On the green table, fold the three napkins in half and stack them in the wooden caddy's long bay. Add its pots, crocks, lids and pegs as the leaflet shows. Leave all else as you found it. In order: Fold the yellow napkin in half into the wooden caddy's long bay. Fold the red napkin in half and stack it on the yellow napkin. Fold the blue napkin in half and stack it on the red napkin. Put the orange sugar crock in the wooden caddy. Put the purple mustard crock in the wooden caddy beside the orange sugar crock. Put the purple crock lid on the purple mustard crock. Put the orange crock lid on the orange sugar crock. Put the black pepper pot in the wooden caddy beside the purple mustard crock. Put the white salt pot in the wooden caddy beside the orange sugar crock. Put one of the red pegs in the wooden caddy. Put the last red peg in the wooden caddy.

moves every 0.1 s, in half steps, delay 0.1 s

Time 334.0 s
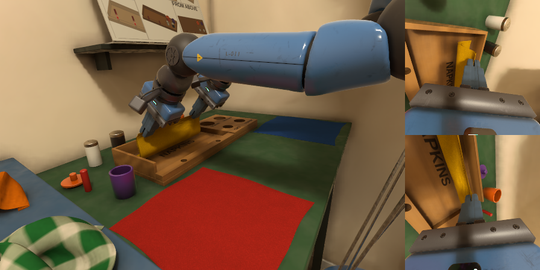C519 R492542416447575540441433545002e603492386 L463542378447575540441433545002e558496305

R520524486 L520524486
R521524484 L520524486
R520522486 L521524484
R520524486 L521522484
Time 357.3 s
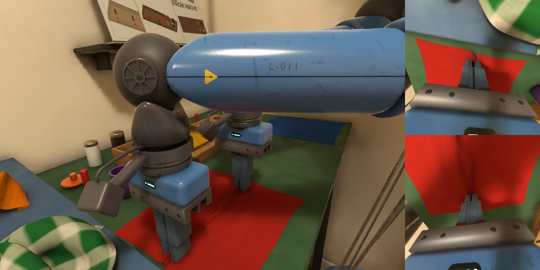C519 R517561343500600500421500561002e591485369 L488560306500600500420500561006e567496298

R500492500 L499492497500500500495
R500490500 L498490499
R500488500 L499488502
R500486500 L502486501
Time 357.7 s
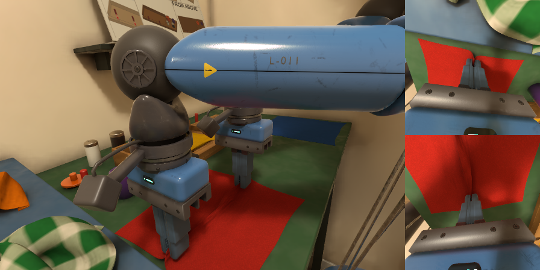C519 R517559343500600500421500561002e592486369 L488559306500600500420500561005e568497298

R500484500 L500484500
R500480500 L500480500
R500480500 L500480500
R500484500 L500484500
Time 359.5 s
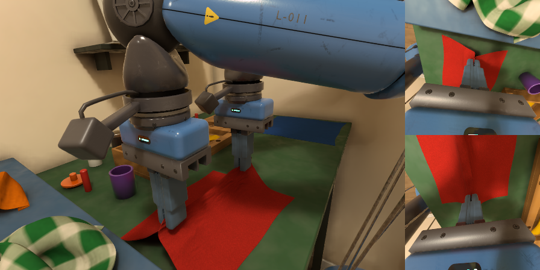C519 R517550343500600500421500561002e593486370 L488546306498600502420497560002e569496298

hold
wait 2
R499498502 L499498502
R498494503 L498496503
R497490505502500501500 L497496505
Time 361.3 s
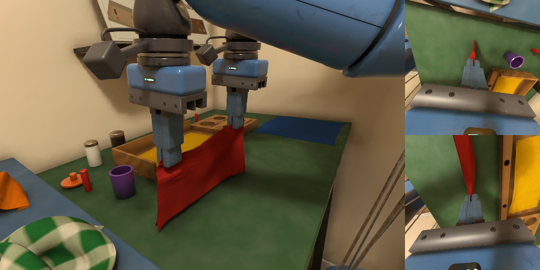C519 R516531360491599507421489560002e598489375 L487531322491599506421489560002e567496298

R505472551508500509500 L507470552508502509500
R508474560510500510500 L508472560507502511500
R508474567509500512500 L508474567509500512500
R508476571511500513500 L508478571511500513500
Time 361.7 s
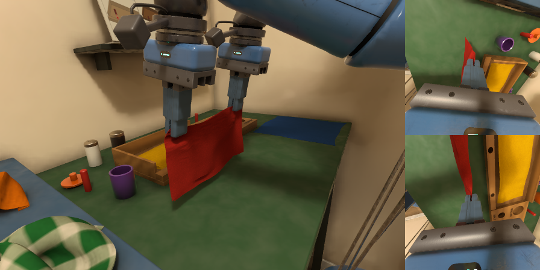C519 R517525370484598512422480559002e602491378 L489525333484598511422480560002e567496298

R505480572513500514500 L505480572513500514500
R494488568512500516500 L496486569513500514500
R485494563512500516500 L484492565513500517500
R473496563515500518500 L472498562515500518500
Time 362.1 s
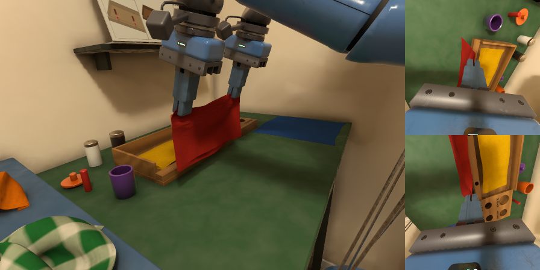C519 R518521386474594520425467557002e608493381 L489521348474595519425468557002e567496298

R464498564516500521500 L462500563515500518500
R456500562514500520500 L456500562514500520500
R451500558513500517500 L452500556514500520500
R449500549512500516500 L450500548513500517500
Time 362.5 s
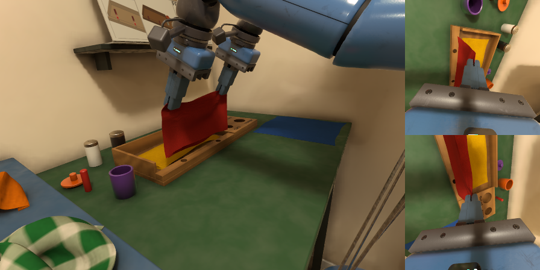C519 R509521402460586531431449552002e609493384 L480521364460586530431450552002e563496301

R448502539510500515500 L449502542510500515500
R447502537511500513500 L449504538509500512500
R451504534509500512500 L451504534507500511500
R455504534506500510500 L452504532507500511500
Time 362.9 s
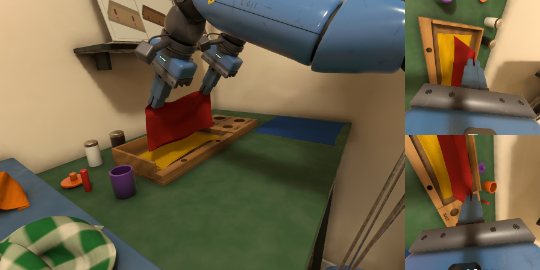C519 R498522411452579538437439547002e604492385 L469522374452579537437439548002e558496305

R460506530505500507500 L458506529507500508500
R467504522503500506500 L468506523504500505500
R476504518504500505500 L476504518502500504500
R483502513 L484502512
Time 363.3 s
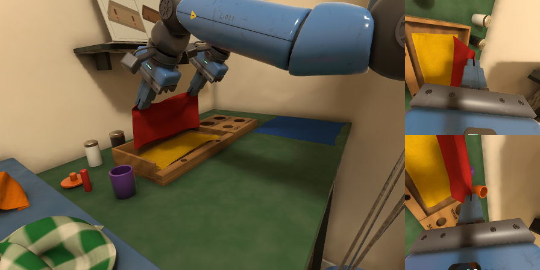C519 R490523417448575540440434546002e600490386 L461523379448576540440434546002e554495308

R492500507 L492500507501500503500
R496500502 L496500502
R500500500499500502500
hold
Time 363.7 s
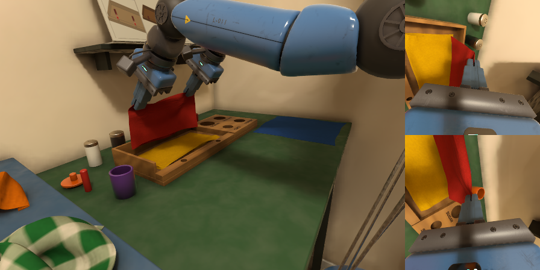C519 R488523419447574541441433545002e598490387 L459524381447574540441433545002e552495309

hold
hold
hold
hold
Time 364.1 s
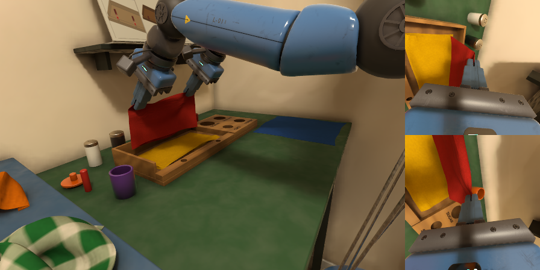C519 R488523419447574541441433545002e598490387 L459524381447574540441433545002e552495309

R501500498
hold
hold
hold
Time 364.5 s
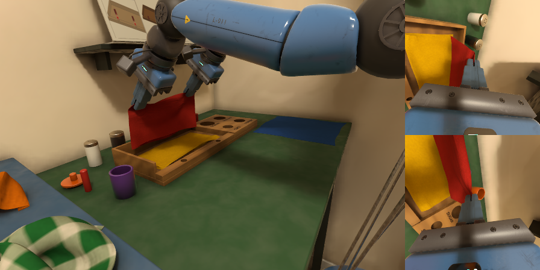C519 R488523419447574541441433545002e598490387 L459524381447575540441433545002e552495309

hold
hold
hold
hold
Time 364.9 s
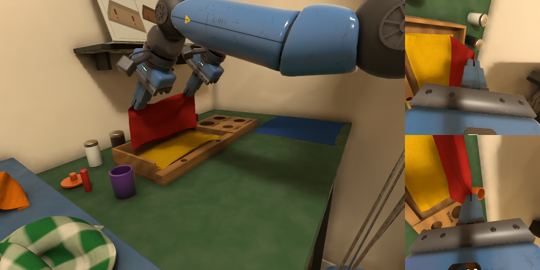C519 R488523419447574541441433545002e598490387 L459524381447575540441433545002e552495309

R499500502 L500500500
R495500504 L496500502
R492502507 L493502505
R488504509 L489504507
R484506512 L487506511
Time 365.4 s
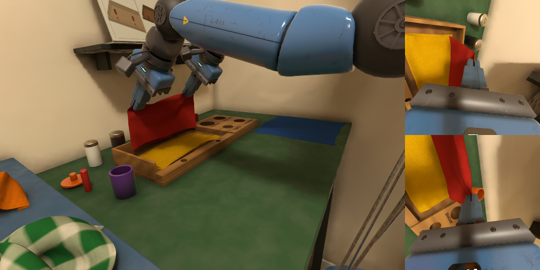C519 R486524420447574541441433545002e597489387 L458524382447575540441433545002e552494310

R483508513 L487508511
R484510512 L488512509
R488510509 L489512507
R492512507 L492512507
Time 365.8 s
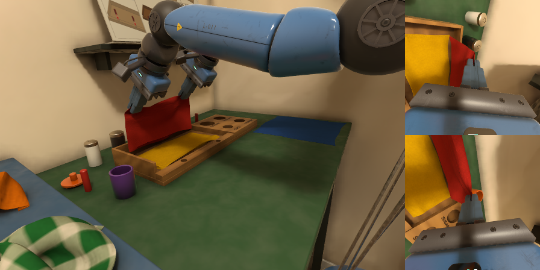C519 R483526422447574541441433545002e594488388 L455527384447575540441433545002e549494312

R493514505 L495512504
R497514501 L500514500
R504514498 L504514498
R511514493 L509516492
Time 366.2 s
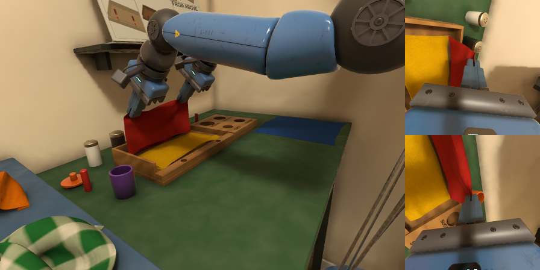C519 R482529423447574541441433545002e592487389 L454530385447574540441433545002e548493313

R515516490 L513516489
R517516487 L516516488
R518516485 L519516488
R520518486 L519518488
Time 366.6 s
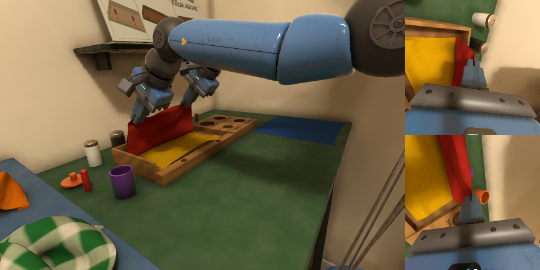C519 R485533420447574541441433545002e596489388 L458534382447575540441433545002e552495310

R521522487 L517520487
R520522486 L518520485
R521522484 L520520486
R521520484 L521522484
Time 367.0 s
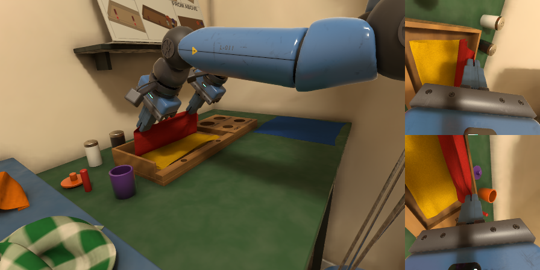C519 R489538418447574541441433545002e600490387 L461538380447575540441433545002e555495307

R521522484 L521522484
R521524484 L521524484
R521524484 L520524486
R522524485 L521524484
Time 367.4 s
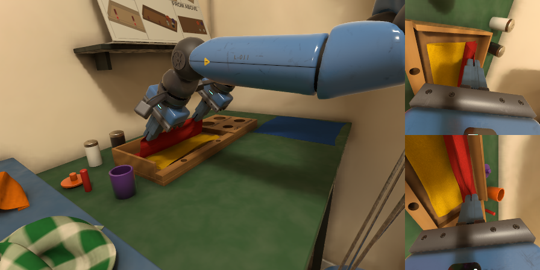C519 R494544414447574541441433545002e605492385 L466544376447575540441433545002e560496303

R522522485 L521522484
R521522484 L521524484
R520522486 L520522486
R520520486 L520520486
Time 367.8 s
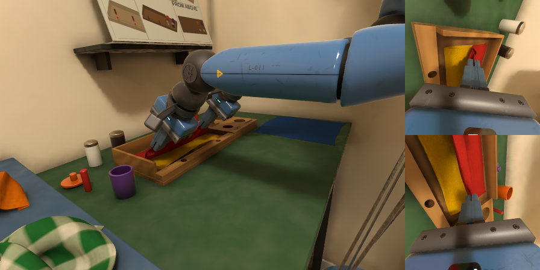C519 R499549410447574541441433545002e609494384 L470549372447575540441433545002e564496300

R520520486 L519518488
R517518487 L519516488
R516514488 L516516488
R514512492 L512512491
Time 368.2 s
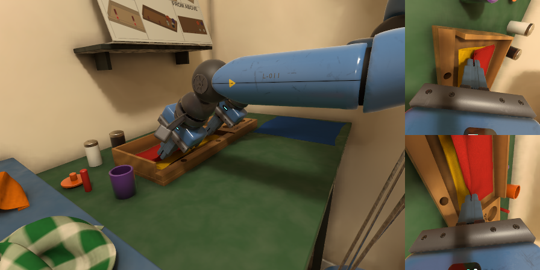C519 R502552408447574541441433545002e612494384 L474553370447574540441433545002e567496298

R508508493 L509508492
R506506494 L507504495
L504504498
R503500499 L501502498
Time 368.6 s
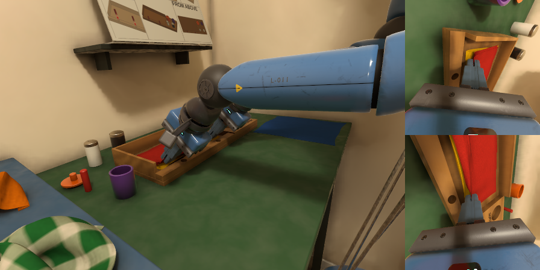C519 R504554406447574541441433545002e614495383 L476555368447574540441433545002e569496296

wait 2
R500500500
R500500500500500500513 L500498500500500500513
R501496498 L503494499
R504492498 L505492496
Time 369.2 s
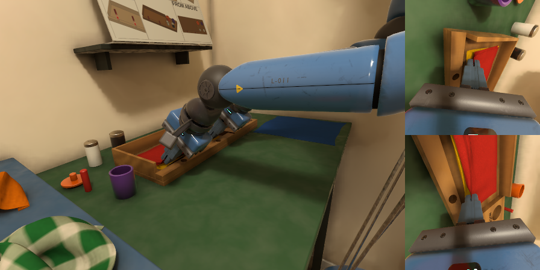C519 R504554406447574541441433545002e614495383 L476554368447575540441433545002e569496296

R504494498
hold
hold
hold
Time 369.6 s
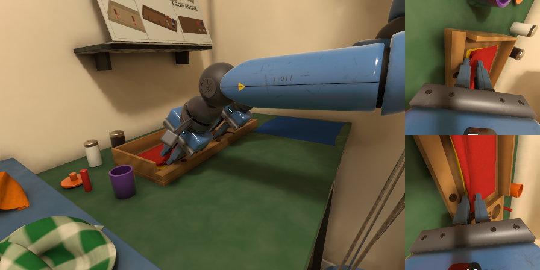C519 R505553406447574541441433545015e615495383 L477554368447575540441433545015e570496296

hold
hold
R503498499 L503498499
R504496498 L503496499
R507494495 L506492497
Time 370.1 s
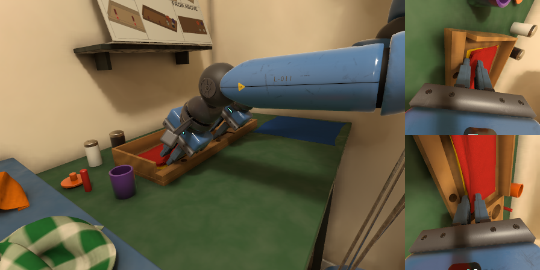C519 R505553406447574541441433545015e615495383 L477554368447575540441433545015e570496295

R508490493 L508490493
R509486492 L509486492
R512482491 L511482493
R515482490 L514482492
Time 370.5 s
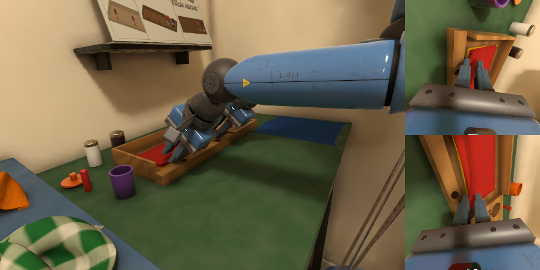C519 R507551404447574541441433545015e617495383 L478551366447575540441433545015e572496294

R516480488 L516480488
R516476488 L517476487
R516476488 L516476488
R513480489 L512482491
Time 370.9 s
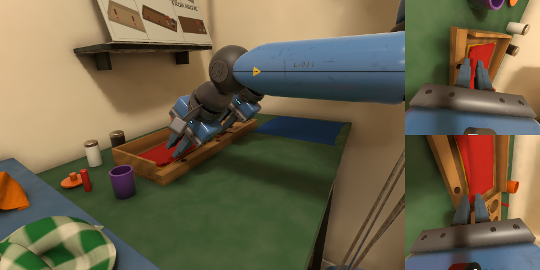C519 R510547402447574541441433545015e621496383 L482547364447574540441433545015e576496291

R508486493 L508486493
R504494498
hold
hold
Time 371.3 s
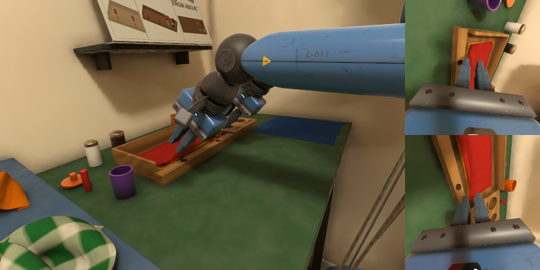C519 R512544400447574541441433545015e623496383 L484544362447575540441433545015e578495289

hold
R507498504 L507498504499500497500
R515496506498500496504 L516494509498500496504
R527492513493500492500 L528490516494500494500
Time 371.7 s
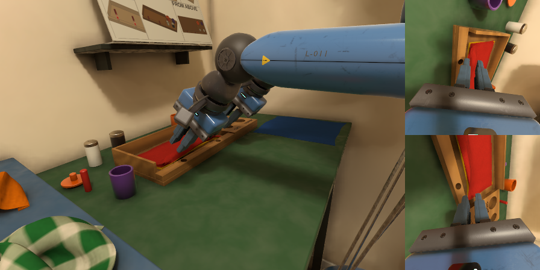C519 R513543401447575540441433545015e624496383 L484544363448575540440434546015e578495290

R538488522493500489508 L540490523493500489508
R550488529492500486500 L551488531492500486500
R557490533490500485505 L559488538490500485509
R561492534488500484500 L562492540488500484500
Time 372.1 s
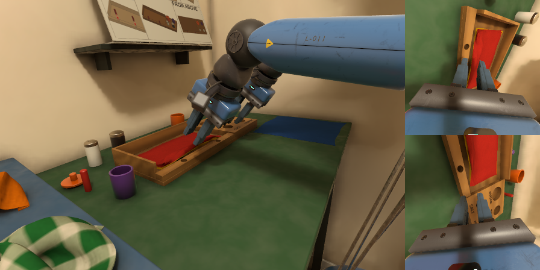C519 R523541406454581535435442549027e629496384 L494541369454582535435442549027e576496289

R563496538488500484503 L563494543488502484504
R566498542490500485500 L567500545488502484500
R568500546490500485503 L569502548488500484503
R573506553490500485500 L573504553490500485500
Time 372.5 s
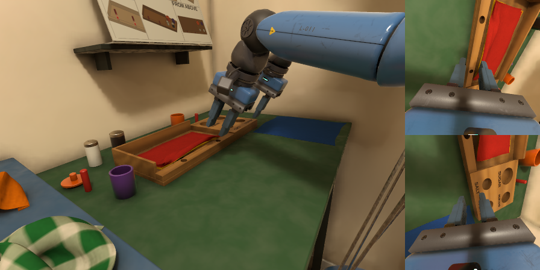C519 R537540414464589528429454553033e636496383 L509541378464589527429455554034e570496292

R578508558490502485503 L578506558490500485503
R578508560490502485500 L580510561488500484500
R579510563490500485503 L581510564488500484503
R581512564490500485500 L580510561490502485500
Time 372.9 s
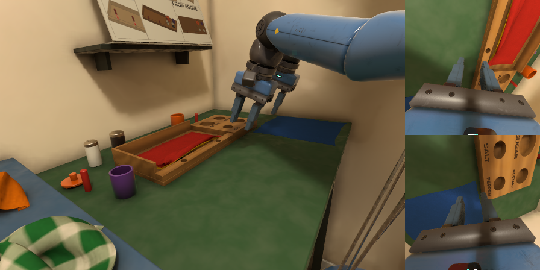C519 R554542427474594520425467557039e640496380 L526542391474595519425468557040e565496302

R582512562490500485504 L581512560490502485503
R578512558490500485500 L579514556490500485500
R573514553492502486500 L574514551492500486500
R571514545492502486500 L569514544492500486500
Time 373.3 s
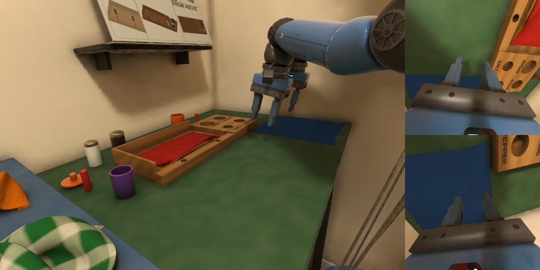C519 R572545440484598512422480559043e639496378 L544545404484598511422480560043e564495316

R568516538492500486500 L566514537492500486500
R569520532492500486500 L570518530492500486500
R569524528492500486500 L570524526492500486500
R562526524493500487500 L563526522491500488500
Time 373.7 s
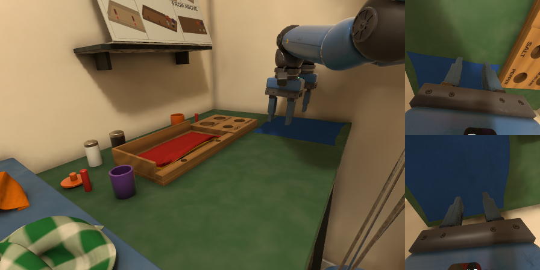C519 R588549448493600505421492560043e636496378 L559549412494600504421492560043e565492328

R552526518494500490500 L553526516493500489500
R535526508495500493500 L534526510
R519524504 L517524503499500497500
R509522500 L509520500
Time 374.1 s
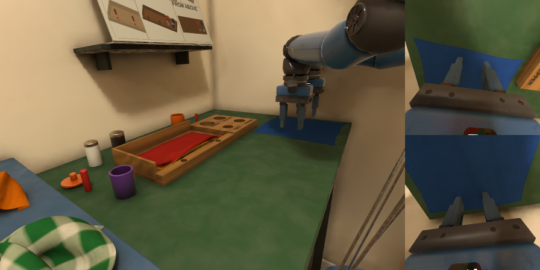C519 R598556451499600500420500560043e634496380 L570556415500600500420500560043e568489335

R504518498 L505518498
R501512498 L503514499
R500508500 L500508500
hold
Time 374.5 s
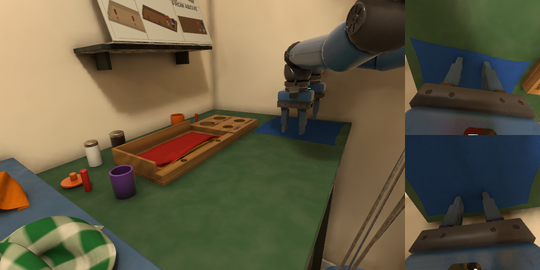C519 R598558451500600500420500560043e634496380 L570559415500600500420500561043e568488336

hold
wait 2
R500502500 L500502500
R500504500 L500504500
R502506501 L500506500
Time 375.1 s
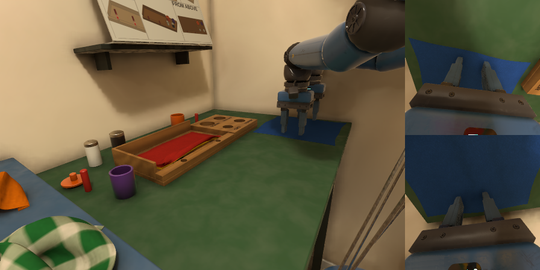C519 R598559451500600500420500560043e634496380 L570559415500600500420500561043e568488336

R500508500 L500506500
R501510498 L500508500
R501510498 L500508500
R500508500 L500506500
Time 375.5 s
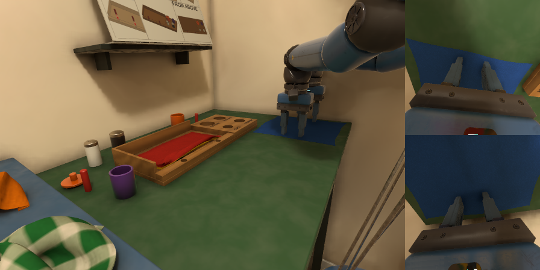C519 R599561451500600500420500560043e634496380 L570561415500600500420500561043e568488336

L500506500
hold
hold
R500506500500500500493 L500506500500500500494
hold
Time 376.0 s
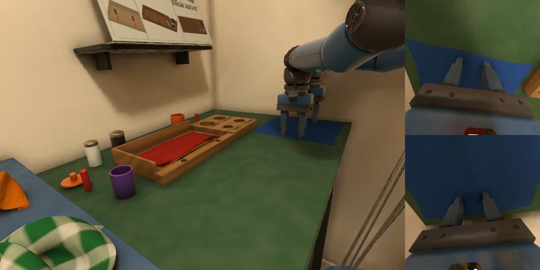C519 R599561451500600500420500560043e634496380 L570561415500600500420500561043e568488336

hold
R500506500500500500504
hold
hold
R500506500500500500493 L500506500500500500493
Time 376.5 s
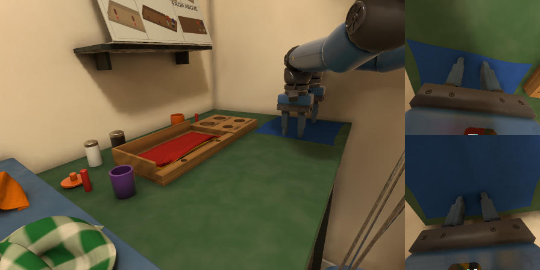C519 R599561451500600500420500560037e634496380 L570561415500600500420500561037e568488336

hold
hold
R500506500500500500504
R499506502500500500510
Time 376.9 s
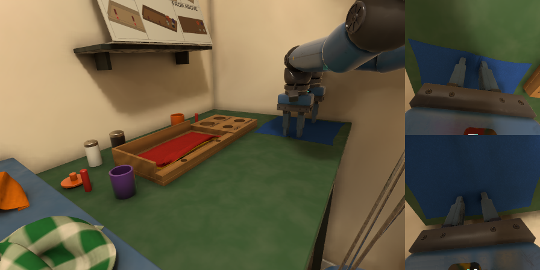C519 R599561451500600500420500560030e634496380 L570561415500600500420500561031e568488336

hold
R499504502500500500494 L497506501500500500494
R500506500500500500490
R501506498500500500490
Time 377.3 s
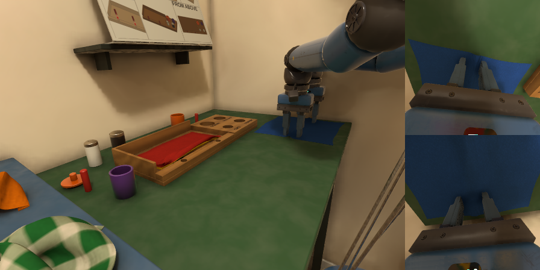C519 R598561451500600500420500560041e634496380 L570561415500600500420500561030e568488336

R501506498500500500490
hold
R500506500500500500492 L500506500
hold
